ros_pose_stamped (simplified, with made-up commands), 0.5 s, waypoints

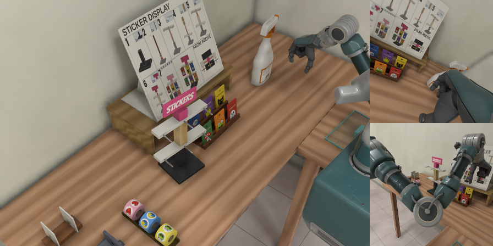R 487 -434 306, 5 7 -100, 99 -14 4, 39, tips 15 6 124, 15 76 125, 6 44 75, -10 40 66, -21 39 60. Base. Camera -74 661 1209, 50 -48 -72, -70 -72 -1
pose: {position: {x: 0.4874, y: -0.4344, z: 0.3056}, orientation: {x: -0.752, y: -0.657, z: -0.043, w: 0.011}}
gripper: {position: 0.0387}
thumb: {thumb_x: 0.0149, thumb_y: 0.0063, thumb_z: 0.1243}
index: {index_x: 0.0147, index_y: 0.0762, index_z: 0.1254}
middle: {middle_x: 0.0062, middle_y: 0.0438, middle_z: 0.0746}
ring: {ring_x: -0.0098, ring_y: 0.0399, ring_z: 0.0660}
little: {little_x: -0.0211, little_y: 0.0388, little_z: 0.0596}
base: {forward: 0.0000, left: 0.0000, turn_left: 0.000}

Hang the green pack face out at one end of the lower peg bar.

pose: {position: {x: 0.5360, y: -0.3297, z: 0.2448}, orientation: {x: -0.724, y: -0.685, z: -0.065, w: 0.046}}
gripper: {position: 0.0121}
thumb: {thumb_x: 0.0147, thumb_y: 0.0271, thumb_z: 0.1243}
index: {index_x: 0.0150, index_y: 0.0604, index_z: 0.1256}
middle: {middle_x: 0.0064, middle_y: 0.0436, middle_z: 0.0747}
ring: {ring_x: -0.0098, ring_y: 0.0398, ring_z: 0.0658}
little: {little_x: -0.0209, little_y: 0.0387, little_z: 0.0596}
base: {forward: 0.0000, left: 0.0001, turn_left: 0.000}
